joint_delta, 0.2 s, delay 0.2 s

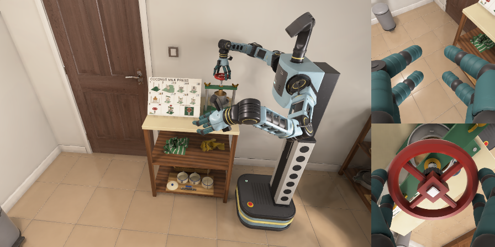R joints 85 69 -70 110 -86 105 88, 433 -306 316, -1 1 -100, -69 72 1, 107, tips 19 -62 132, 19 61 133, -19 61 133, -19 -62 133. L joints 50 69 -5 64 -83 87 -136, 551 535 438, 70 -44 -56, -53 -85 0, 25, tips 19 20 131, 19 -21 131, -19 -21 131, -19 20 131. Torso joints 811. Base. Camera 532 1228 907, 9 -82 -56, -99 -11 0

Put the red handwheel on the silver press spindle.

R533477518484517548513505t500497500i500503499m500503499r500497499 L500500500500500500500499t500500500i500500499m500499500r500500500 B500500500
